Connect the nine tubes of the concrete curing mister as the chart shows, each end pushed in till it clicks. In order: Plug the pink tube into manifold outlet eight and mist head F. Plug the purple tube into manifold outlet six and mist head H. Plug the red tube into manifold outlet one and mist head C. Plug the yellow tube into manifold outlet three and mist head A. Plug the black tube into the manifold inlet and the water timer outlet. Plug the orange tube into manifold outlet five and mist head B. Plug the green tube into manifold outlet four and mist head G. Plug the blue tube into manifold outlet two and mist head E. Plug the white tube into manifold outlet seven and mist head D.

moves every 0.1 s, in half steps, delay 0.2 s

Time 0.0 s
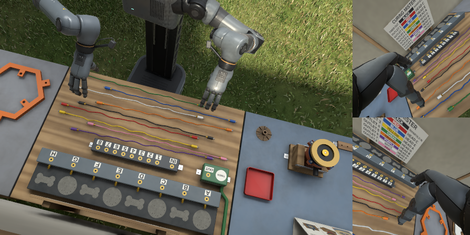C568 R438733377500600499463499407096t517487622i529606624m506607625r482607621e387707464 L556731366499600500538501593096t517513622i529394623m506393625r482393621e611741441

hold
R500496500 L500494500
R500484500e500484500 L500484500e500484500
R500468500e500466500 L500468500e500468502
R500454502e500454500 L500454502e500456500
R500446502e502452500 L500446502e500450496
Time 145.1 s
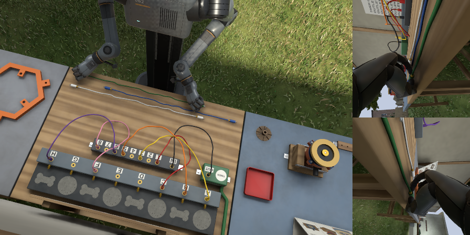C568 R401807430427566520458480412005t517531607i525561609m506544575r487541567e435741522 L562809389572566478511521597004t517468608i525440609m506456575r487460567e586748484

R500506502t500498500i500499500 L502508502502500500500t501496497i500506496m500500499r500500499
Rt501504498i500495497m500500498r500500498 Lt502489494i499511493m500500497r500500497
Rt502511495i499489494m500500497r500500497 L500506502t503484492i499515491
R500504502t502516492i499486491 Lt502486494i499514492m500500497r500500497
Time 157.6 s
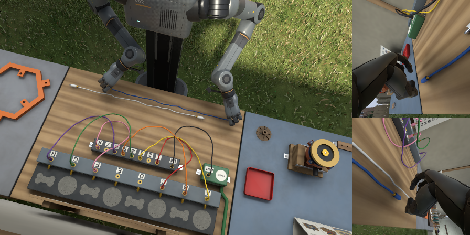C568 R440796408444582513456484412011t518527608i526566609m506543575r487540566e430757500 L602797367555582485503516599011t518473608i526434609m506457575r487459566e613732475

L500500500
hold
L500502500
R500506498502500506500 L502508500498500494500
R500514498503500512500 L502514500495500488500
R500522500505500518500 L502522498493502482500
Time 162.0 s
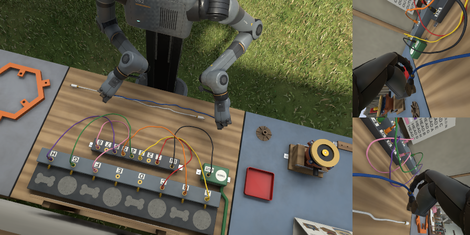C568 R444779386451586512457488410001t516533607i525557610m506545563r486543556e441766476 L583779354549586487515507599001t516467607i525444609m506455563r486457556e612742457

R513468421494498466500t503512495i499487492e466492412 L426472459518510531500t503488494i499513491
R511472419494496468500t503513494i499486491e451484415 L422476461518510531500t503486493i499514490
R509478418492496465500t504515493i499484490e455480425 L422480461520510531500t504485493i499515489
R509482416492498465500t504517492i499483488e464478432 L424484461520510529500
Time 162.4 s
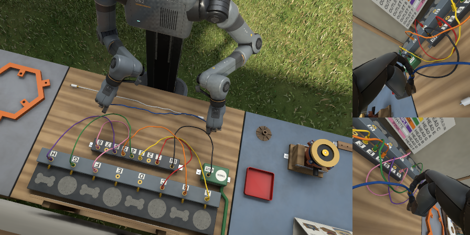C568 R449770367478597507457496410001t516533607i525557610m506545563r486543556e440767459 L565771344524597498523496597001t516467607i525444609m506455563r486457556e610747439

R512486415492498465500e478478438 L424488459518510531500
R514490415492498465500e494482445 L422492459518510531500
R511494417492498465500t505516492e487480451 L422496459518508531500
R512498415492498465500e491478453 L420502461518508531500
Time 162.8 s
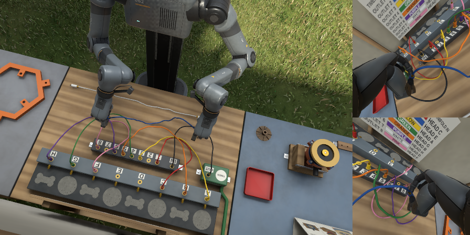C568 R452766348502600502460503409000t514534607i525556610m506545563r486543556e433762443 L547767336502599512532488594001t516467607i525444609m506455563r486457556e602751422

R510502414492498465500e495476456 L420506461518510531500
R512508415492498465500e491476459 L420512461518510531500
R512514415492498465500e495476460 L422518461518508531500
R509520416492498465500e505478460 L424524461518508531500
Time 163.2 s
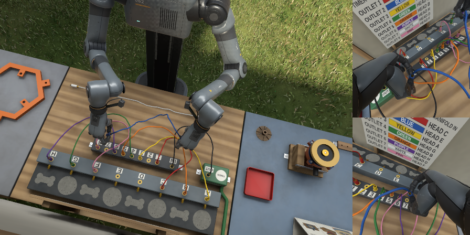C568 R456765330527596498463509407000t514534607i525556610m506545563r486543556e432757432 L529767328481595526542483589001t516467607i525444609m506455563r486457556e591752409

R509526418492498463500e494474462 L426530461516508531500
R511534421492500465500e496472462 L428540463516508529500
R509546424494500472500e499468460 L434552466514508525500
R509556430493500478500e503466458 L440562468513506521500
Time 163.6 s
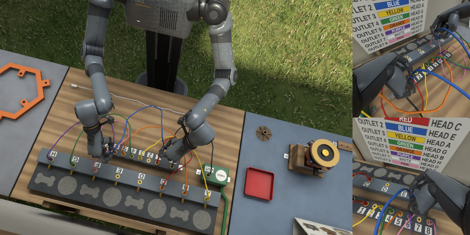C568 R459767314549587496468513406000t514534607i525556610m506545563r486543556e431751423 L513771321465585540551482584001t516467607i525444609m506455563r486457556e578752399

R503562448495502488500e510474467 L457566477507502512500
R502560468498502496500e510480475 L473564486
R501548486e499486486 L488552495
R498536496e498492494 L496538500498498500500
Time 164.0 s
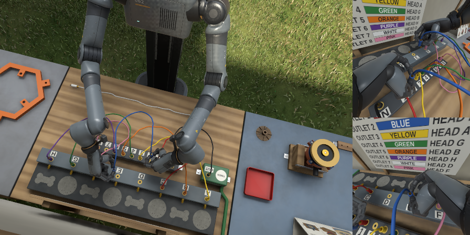C568 R462776298565576494472516405000t514534607i525556610m506545563r486543556e432744414 L499781315454572551559482579001t516467607i525444609m506455563r486457556e567750392

R496524500 L500522500t504485493i499515490
Rt506512494i499487491 L500512500t503490496i499511494
R500506500t505508497i499491494m500501499 Lt502493497i499509495
Rt505507497 Lt503491496i499511494
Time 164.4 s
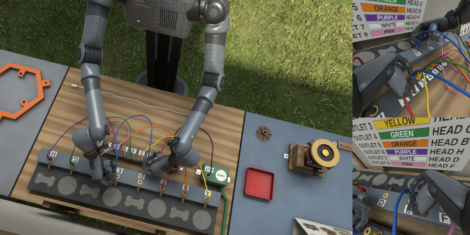C568 R463785294566575493472516405000t514534607i525556610m506545563r486543556e432742411 L496791313453572551559483579001t516467607i525444609m506455563r486457556e564750392

Lt503489496i499512493
Rm500500501 Lt503487495i499513492
Lt504485493i499515490
R500502500500500498500 L502502500t504484492i499516489
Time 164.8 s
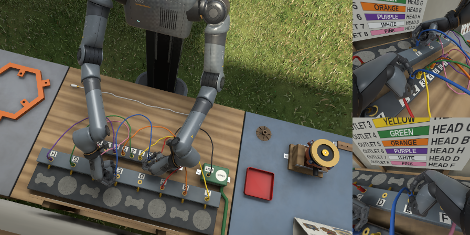C568 R463786294565575493472516405001t516533607i525556610m506546562r486543556e432742411 L496792313453572550559483579001t516467607i525444610m506455563r486457556e564750392

R502506500499500492500i499492495 L500506500
R506510500499500488500t502507497 L500512500502500502500t504485493i499516490
R506512500499500484500 L498514502504500502500i499515490
R504510500499500486500i499493495e496496498 L500512502
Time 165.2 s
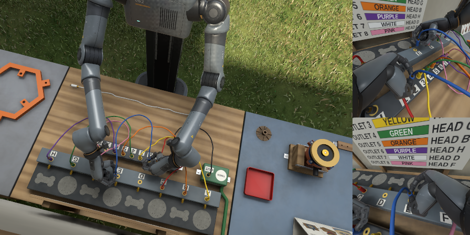C568 R463787294567574493472516405001t516533607i525556610m506545563r486543556e432742412 L496793313453573550559483579001t515467607i525444610m506455563r486457556e564750392

R502506500501500492500e492496499 L500508500
Lt505486494i499515490
Ri499493496 Lt504486494
hold
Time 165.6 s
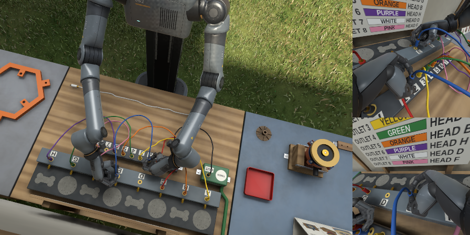C568 R464788294574567493474518405001t516533607i525557610m506545563r486543556e432741411 L496795314452571551559482579001t515467607i525444610m506455563r486457556e563750392

hold
R500502500 L498502500504500500500
R500504498498500498500 L498504500506500498500
R500508498 L498506500
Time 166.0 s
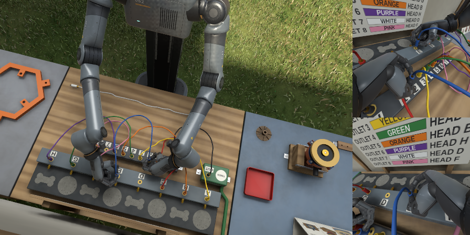C568 R464788294574567493474518405001t516533607i525557610m506545563r486543556e432741411 L496795314452571551559482579001t515467607i525444610m506455563r486457556e563750392

R498510500 L498510498
R500512500i499492496 L498512498
R500512500t502508497i499491495 L500512500
Rt503509496i499490494
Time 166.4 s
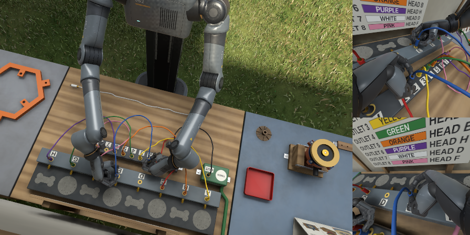C568 R464789294574567492474518405001t516533607i525557610m506545563r486543556e432741411 L496796314453571553558480579001t515467607i525444610m506455563r486457556e562749391

Rt503511495i499489493
Rt503512495i499488492
Rt503513494i499486491
hold
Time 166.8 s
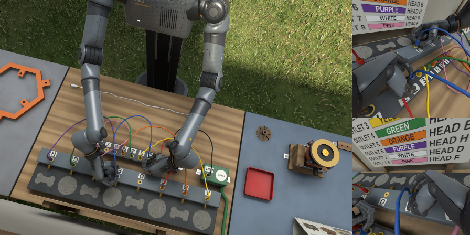C568 R464790294574567492474517405001t516533607i525557610m506545563r486543556e433741411 L495796314453571553558480579001t515467607i525444610m506455563r486457556e562749391

L500502498
L500494498
L500490498
L502494498500500496500
